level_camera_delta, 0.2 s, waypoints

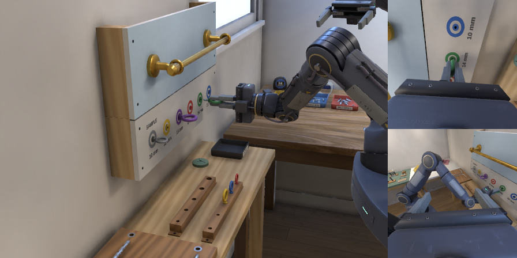R 405 180 1260, -60 35 -72, -76 2 64, 110. L 53 408 1290, -93 0 36, 0 100 0, 7. Camera 638, -1 36 93, 100 3 0

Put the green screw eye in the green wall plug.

R500500500500500500500 L493501502500500500493
